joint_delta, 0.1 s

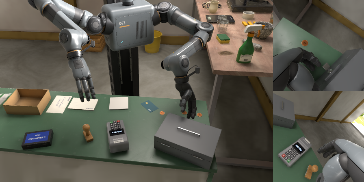R joints 22 128 -25 131 94 -38 42, 508 -368 198, 0 0 -100, 100 0 0, 96, tips 17 -13 122, 29 106 123, 6 107 125, -18 107 121. L joints 72 39 -74 92 54 -72 -162, 702 17 82, 68 -51 -52, 12 -63 77, 72, tips 17 -3 124, 28 -91 125, 6 -91 125, -13 -41 66. Torso joints 563. Camera 1315 -459 766, -75 29 -60, 38 92 -3

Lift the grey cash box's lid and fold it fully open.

R499499501500500499500500 L500500499501499501500503t500501500i500499500m500499500r500500501
